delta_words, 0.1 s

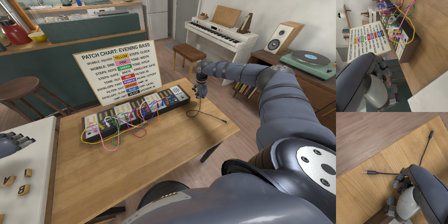R 197 539 597, -36 84 40, 66 54 -53, 11, tips 17 29 106, 18 65 108, 6 44 74, -10 40 66, -21 39 59. L -579 430 181, -38 71 60, -84 1 -54, 11, tips 17 -28 106, 17 -65 108, 6 -44 74, -10 -40 66, -22 -40 60. Base. Camera 605, 0 78 63, 100 0 0

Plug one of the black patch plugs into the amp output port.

R right 13 down 10 away 11 tipaway 2 ccw 7 tipright 13 open 1t500500500i500500500m500500500r500500500l501500499 L right 0 open 1t500501500i499500500m500500499r500500500l500500500 B500500500
